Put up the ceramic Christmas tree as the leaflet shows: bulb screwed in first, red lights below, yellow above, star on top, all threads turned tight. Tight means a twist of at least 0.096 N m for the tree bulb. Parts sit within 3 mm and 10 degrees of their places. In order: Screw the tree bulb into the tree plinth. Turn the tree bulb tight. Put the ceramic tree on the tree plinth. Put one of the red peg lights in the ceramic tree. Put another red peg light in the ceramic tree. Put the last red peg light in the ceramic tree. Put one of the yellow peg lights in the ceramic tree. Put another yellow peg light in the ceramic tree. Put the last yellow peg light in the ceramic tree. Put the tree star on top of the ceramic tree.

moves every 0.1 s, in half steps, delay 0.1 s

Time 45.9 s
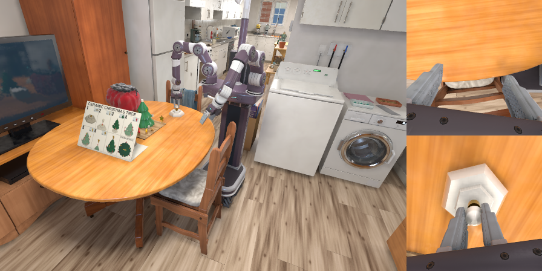C530 R451690694500600500599500510024e460564691 L513649553460590520560509579094e567550579

R504498501500580502500
R504498501502602500500
R504498501502608500500
R502498500502608500500
R502498500502606500500
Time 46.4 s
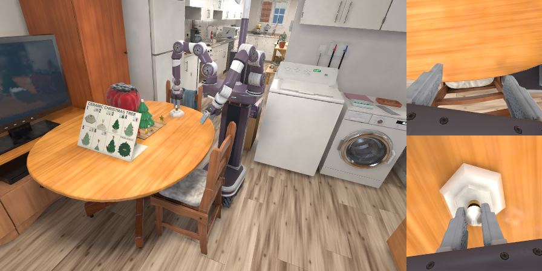C530 R452690694500600500584500445024e460564691 L514649553460590520560509579094e567550579

R502498500502606500500
R502498501502604501500
R502498500500600502500e502502500 Le500502500
R502498500500594500500
R500498502502594500500
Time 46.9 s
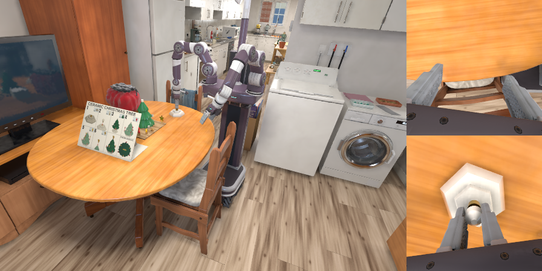C530 R452690694500600500502500400024e461564691 L514650553460590520560508579094e567550579

R500498502502600500500
R500498500502604500500
R502500500502606500500
R502500500502604501500
R502500500502606500500
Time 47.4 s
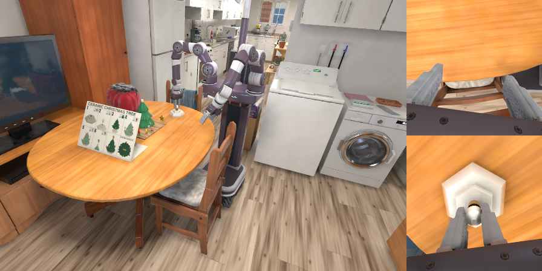C530 R452690694501600500421500439024e460564691 L514649553460590520560509579094e567550579

R502500500502606500500
R502500500502604500500
R502500500502606500500
R502500500502606500500
R502500500502604500500
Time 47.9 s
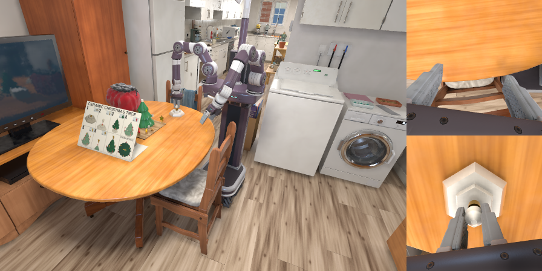C530 R452690694500600500405500532024e460564691 L514649553460590520560509579094e567550579

R502500500502604500500
R502500500500604500500
R502500500500604500500
R502500500500588500500
R502498500500560500511
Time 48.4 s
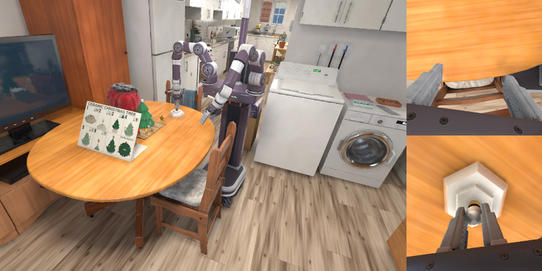C530 R452691694500600500474500596024e460564691 L514649553460590520560509579094e567550579

R502498500500532500500
R502500501500512500500
R502500501500474500500
R502498501500428500500
R502496500500400500500
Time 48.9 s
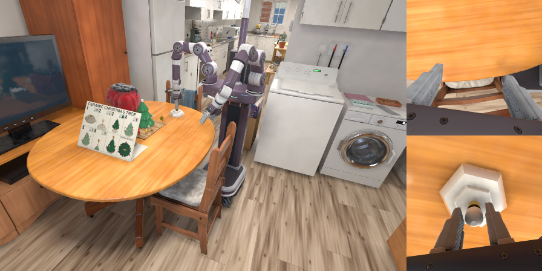C530 R452691694500600500496500600035e460564691 L513649553460590520560509579094e567550579

R502498500498394500500
R502498501498392500500
R502498501498392500500
R502498501498392500500
R502498500498392500500
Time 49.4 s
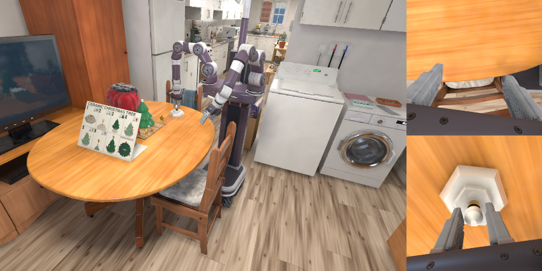C530 R452691694501600500416500554035e460564691 L514649553460590520560509579094e567550579

R502498500498394500500
R502498500498394500500
R502498501498394500500
R502498501498392500500
R504498501500392500500
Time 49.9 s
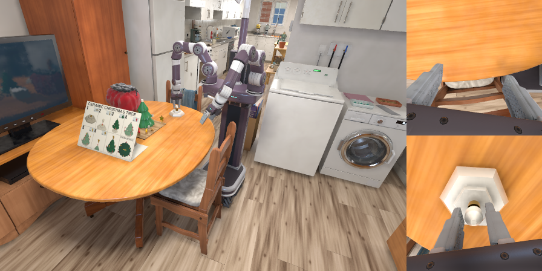C530 R452691694500600500409500458035e460564691 L514649553460590520560509579094e567550579

R504500499500394500500
R502500500498394500500
R502498500498394500500
R502498500498394500500e516502496 Le500498500
R502498500498392500500
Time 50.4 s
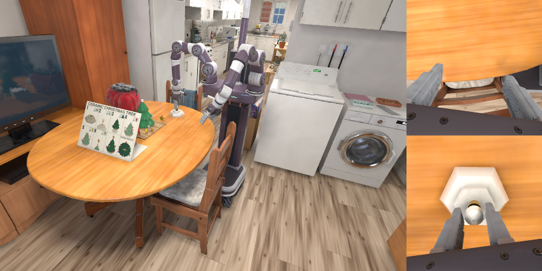C530 R452691694500600500486500401035e458564692 L513649553460590520560509579094e567550579

R504498501500392500500
R502496501499392502500
R502498501498392500500
R500498502498394500500
R500498500500394500500
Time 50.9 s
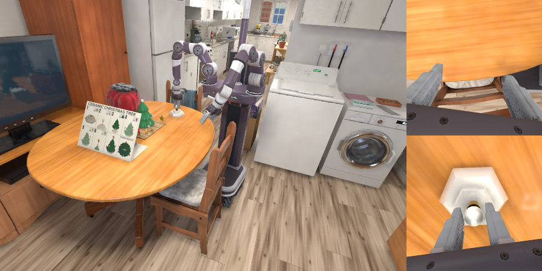C530 R452691694500600500576500435035e460564692 L514649553460590520560509579094e567550579

R502498500500394502500
R502498500499392502500
R504498501498394500500
R502498501500422500500
R502498501500462500500
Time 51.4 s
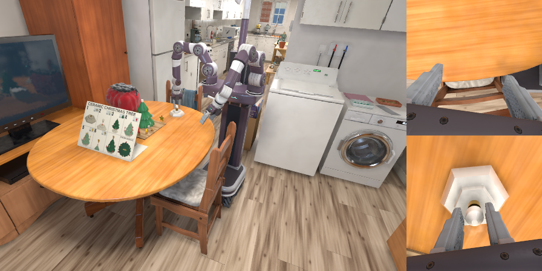C530 R452691694500600499598500519035e460564691 L514649553460590520560509579094e567550579

R502498500
hold
R502498500500502500465
R502498501
hold
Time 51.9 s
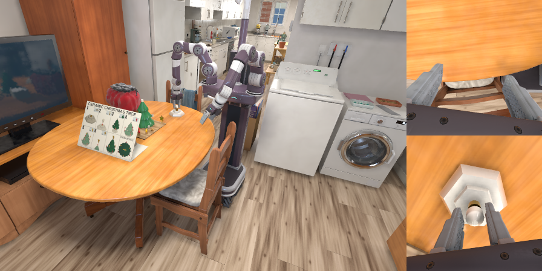C530 R452691694500600500590500544035e460564691 L514649553460590520560509579094e567550579

hold
hold
hold
R502498501500542500500
R502500501502586500500
R502500501502602500500
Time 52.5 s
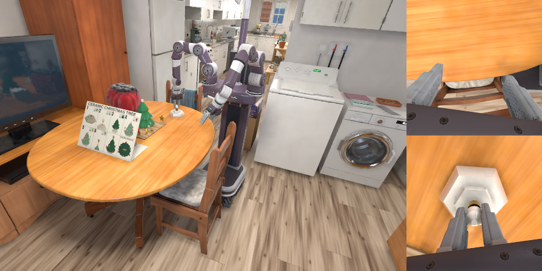C530 R452691694500600499597500524024e460564692 L514649553460590520560509579094e567550579

R502500501502602500500
R502500501501602498500
R502500501501604498500
R502500501501604498500
R502500501501602498500
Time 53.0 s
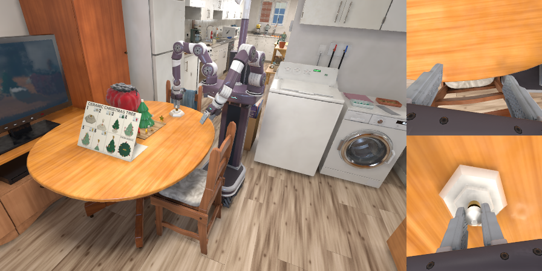C530 R452691694500600500576500435024e460564691 L514649553460590520560509579094e567550579

R502500501502602500500
R502500500502604500500e494500501 Le500502500
R502500501502602500500
R502500501501602498500
R502500501502602500500
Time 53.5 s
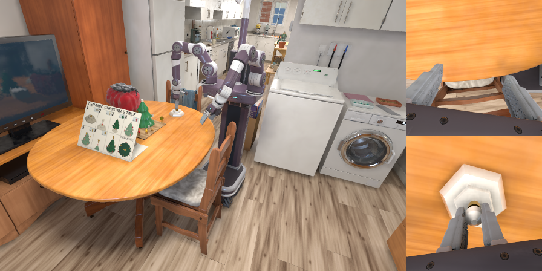C530 R452691694501600500492500400024e459564692 L513650553460590520560509579094e567550579

R502500501502602501500
R502500501502602500500
R502500501502602500500
R502500501504602499500
R502500500504602499500
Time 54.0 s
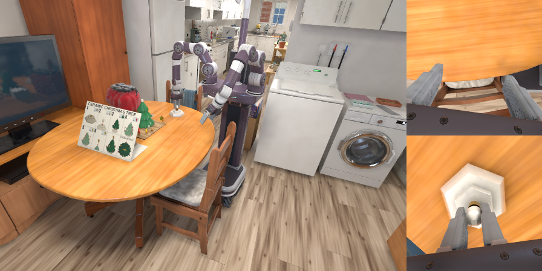C530 R452691694500600499414500449024e461565691 L514649553460590520560509579094e567550579

R502500500502602500500
R504500499502602500500
R504500499501602498500
R502500500501598498500
R502500500501582498500
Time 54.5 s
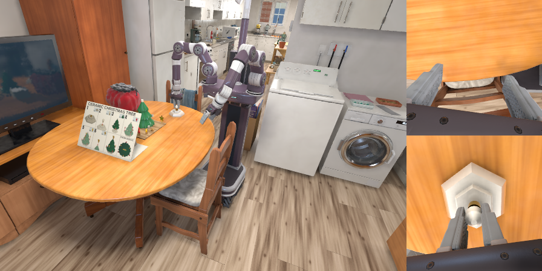C530 R452691694500600499409501540024e460565691 L514649553460590520560509579094e567550579

R502502500500564500500
R502502500500546500500
R502502500500534500500
R502502500500528500500
R502502500500526500500
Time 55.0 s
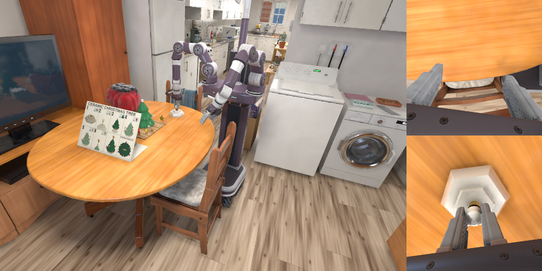C530 R452691694500600500439500579024e460565691 L514649553460590520560509579094e567550579

R502502500500526500500
R502502500500526500500
R502502500500526498500
R502502500500526498500
R502502500500522500500
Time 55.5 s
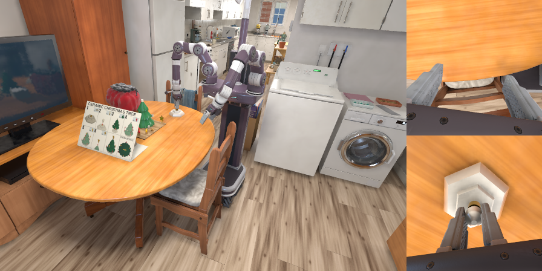C530 R452691694501600499461501592024e460565691 L514649553460590520560509579094e567550579

R502504500500516500500
hold
R502504500500502500500
hold
hold
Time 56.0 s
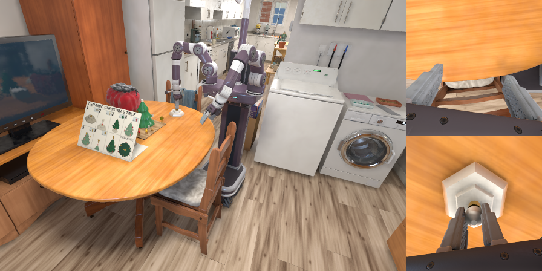C530 R452691694500600500471501596024e460565691 L514649553460590520560509579094e567550579

R502498500500500500500
hold
hold
hold
R502498500500500500518
hold
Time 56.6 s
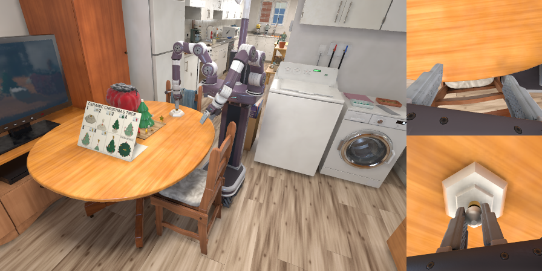C530 R452691694501600500471501596024e460565691 L514649553460590520560509579094e567550579

hold
R502498501
hold
R500480500499498502500
R495458497497496505500
R482432494497496511500
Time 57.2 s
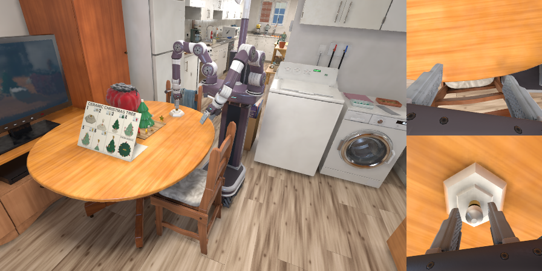C530 R451688694500600499470501596042e460563691 L513649553460590520560509579094e567550579

R467414490494496520504
R450406481492494527500
R440410473489492529500
R430416465487490532500
R424422457488488534500
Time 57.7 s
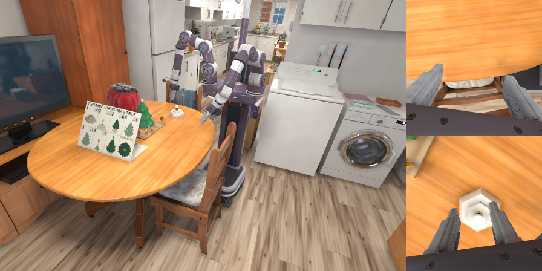C530 R439666689479597492465500594046e472546687 L514649553460590520560509579094e567550579

R424432442487486530500
R427442427487484524500
R431458418488484517500
R435470411489482515500
R438478406492482510500
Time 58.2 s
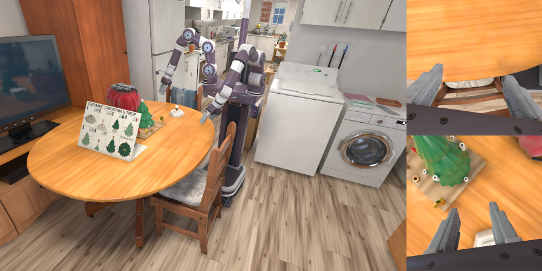C530 R420652671461589479453501588046e478540679 L514649553460590520560509579094e567550579

R438482406494482510500
R439472410495480512500
R443458415493480514500
R448462422493482512500
R455480431494484508500
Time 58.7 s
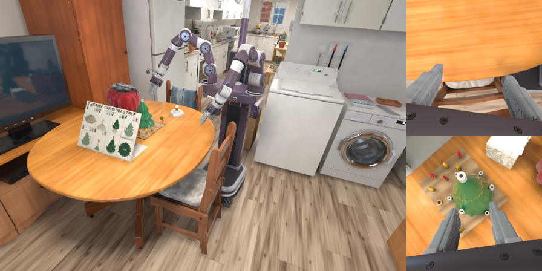C530 R404645647457584467439500579046e472541669 L513649553460590520560509579094e567550579

R465500449495490505500
R476516469
R490514484497498503500
R499504496
R502498501
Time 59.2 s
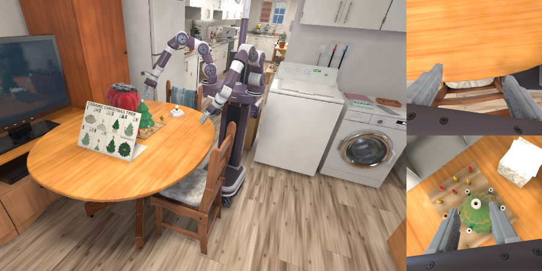C530 R397646637457582462434500575046e466546665 L513649553460590520560509579094e567550579

R502496501500500500500
R502498500
hold
hold
R498508499
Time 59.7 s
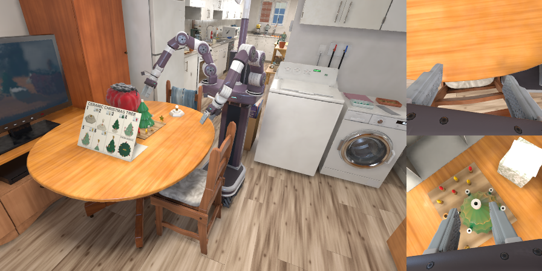C530 R397646637457582462434500575046e466546665 L513649553460590520560509579094e567550579

R491522496
R488532493
R488532493
R490526492
R494520493
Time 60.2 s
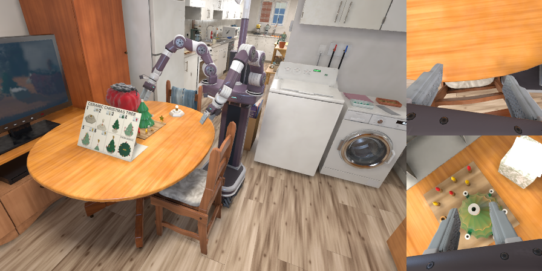C530 R394653635458582462434500575046e462551664 L513649553460590520560509579094e567550579

R499512496
hold
hold
R502496500500502500460
R502496500500502500460
